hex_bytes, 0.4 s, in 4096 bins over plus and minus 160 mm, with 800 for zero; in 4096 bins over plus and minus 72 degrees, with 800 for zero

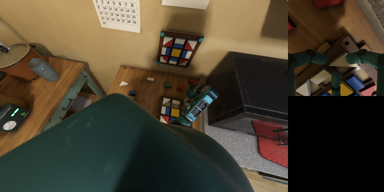R 332 688 324, -1 100 -1, 9 -1 -100, 40, tips 0 -28 136, 25 14 137, -25 14 137. Base. Head 54 62. Camera 742, 0 89 46, 100 0 0

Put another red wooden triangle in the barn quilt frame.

8213B37E28098046F8BA1800800800800800800800800800800800800800800
